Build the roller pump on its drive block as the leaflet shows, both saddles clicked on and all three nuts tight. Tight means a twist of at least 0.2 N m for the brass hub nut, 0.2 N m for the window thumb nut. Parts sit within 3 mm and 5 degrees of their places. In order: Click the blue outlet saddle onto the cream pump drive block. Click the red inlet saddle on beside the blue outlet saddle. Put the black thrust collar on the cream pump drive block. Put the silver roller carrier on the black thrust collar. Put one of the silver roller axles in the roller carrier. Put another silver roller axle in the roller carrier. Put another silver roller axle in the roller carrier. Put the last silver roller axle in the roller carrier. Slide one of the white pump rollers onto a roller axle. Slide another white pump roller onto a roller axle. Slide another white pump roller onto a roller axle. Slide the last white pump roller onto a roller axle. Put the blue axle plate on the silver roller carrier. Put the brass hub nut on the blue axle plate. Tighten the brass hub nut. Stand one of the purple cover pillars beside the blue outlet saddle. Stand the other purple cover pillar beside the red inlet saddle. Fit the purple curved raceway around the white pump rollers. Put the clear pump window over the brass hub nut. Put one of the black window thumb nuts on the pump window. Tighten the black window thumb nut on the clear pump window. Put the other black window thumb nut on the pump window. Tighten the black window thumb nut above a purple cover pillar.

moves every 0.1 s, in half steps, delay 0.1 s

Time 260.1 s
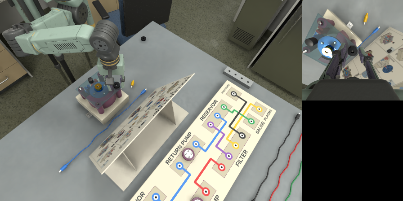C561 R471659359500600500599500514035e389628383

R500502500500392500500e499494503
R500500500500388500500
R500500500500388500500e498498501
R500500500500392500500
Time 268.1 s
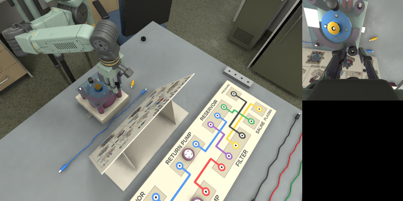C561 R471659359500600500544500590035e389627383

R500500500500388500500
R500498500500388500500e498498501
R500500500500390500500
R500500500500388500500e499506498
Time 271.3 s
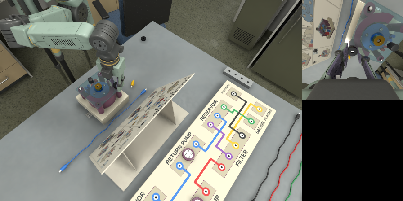C561 R471659359500600500405500532025e388621386

R502500499500610500500e499492503
R502500499500610500500e502502499
R500500500500612500500e502502499
R500500500500610500500e501504497
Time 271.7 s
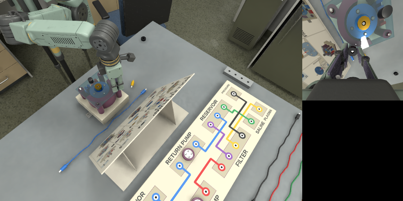C561 R471659359500600500468500595025e388618387

R500500500500610500500e502500499
R500500500500612500500e501496502
R500500500500610500500e500500500
R500500500500610500500e500498500
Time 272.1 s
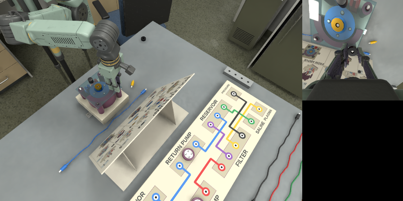C561 R471659359500600500547500588025e388618388

R500500500500610500500e501504497
R500500500500614500500e500500500
R500500500500612500500e499504498
R500500500500610500500e498500501
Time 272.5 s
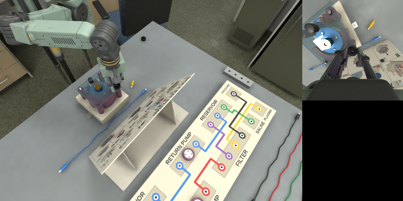C561 R471659359500600500596500527025e388618387

R500500500500612500500e499504498
R500500500500610500500
R500500500500610500500e498502501
R500500500500610500500
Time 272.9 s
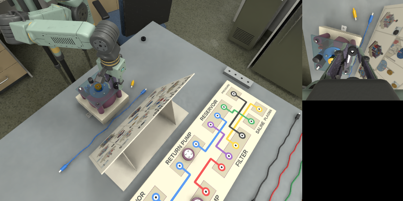C561 R471659359500600500586500449025e388618388

R500500500500612500500e498500501
R500500500500612500500e498500501
R500500500500602500500
R500500500500566500500
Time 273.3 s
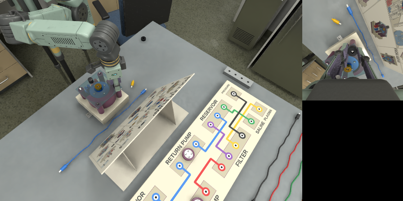C561 R471659359500600500521500402025e388618388

hold
R500500500500504500500
hold
R500500500500500500510
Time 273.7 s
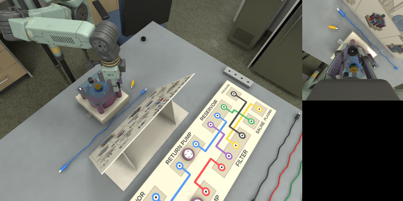C561 R471659359500600500502500400025e388616389

R500500500499500498509
hold
R500500500500500500500
R500500500500492500500
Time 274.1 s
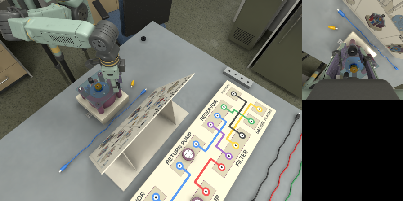C561 R471659359501600500502500400034e387616389

R500500500500454500500
R500500500500414500500
R502500499500394500500e506538478
R500502500500390500500
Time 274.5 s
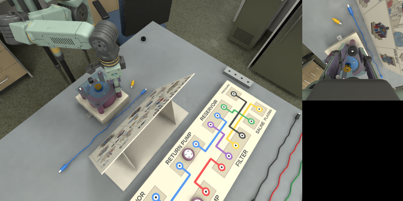C561 R471659359500600500542500409034e388619388

R500502500500388500500
R501500502498390501500
R500500500498390501500
R500500500500388500500e503508497
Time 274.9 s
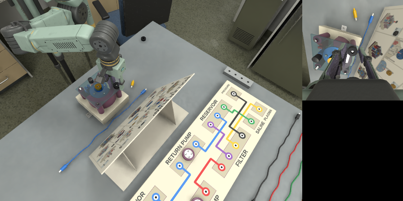C561 R471659359500600500595500469034e389626384

R500500500500388500500
R500498500500390500500e502502499
R500500500500388500500e499494503
R500500500500390500500
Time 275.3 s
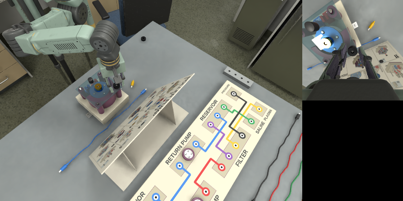C561 R471659359500600500588500548034e389628383

R500500500500390500500e500502500
R500502500500390500500e498498501
R500500500500388500500e498500501
R500500500500388500500e499494503
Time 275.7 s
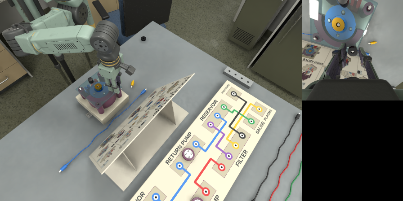C561 R471659359500600500526500597034e389627383

R500500500500390500500
R500498500500388500500e498500501
R500500500500390500500e498498501
R500500500500390500500
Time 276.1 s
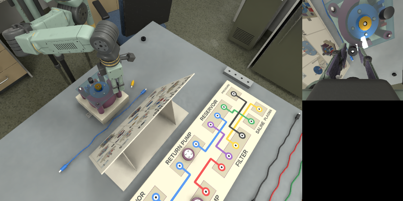C561 R471659359500600500447500585034e389628383

R500500500500388500500e498500501
R500502500500388500500e498500501
R500500500500388500500e497494503
R500500500500390500500e499496503
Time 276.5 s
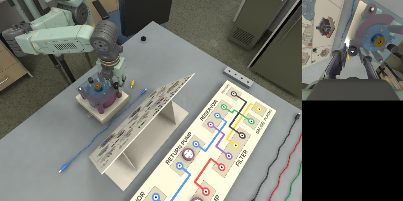C561 R471659359500600500402500520034e389628383

R500498500500388500500
R500500500500390500500e500498500
R500500500500390500500
R500500500500398500500e501508497
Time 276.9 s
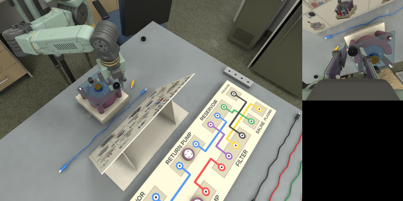C561 R471659359500600500418500442034e389628383

R500500500500434500500
R500500500500474500500
R500500500
R500502500500500500465
